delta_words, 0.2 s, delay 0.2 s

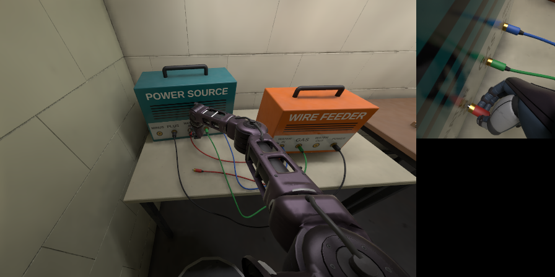R -95 500 579, -70 65 30, 70 70 10, 9, tips 10 30 103, 20 50 105, 7 51 105, -8 36 48, -18 35 43. Base. Head -24 43. Camera 1363, 0 68 73, 100 0 0

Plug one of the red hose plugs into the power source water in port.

R left 11 up 6 away 17 tipaway 1 close 9t512545465i494473485m497473484r500500499l500500500 B500500500 E500501
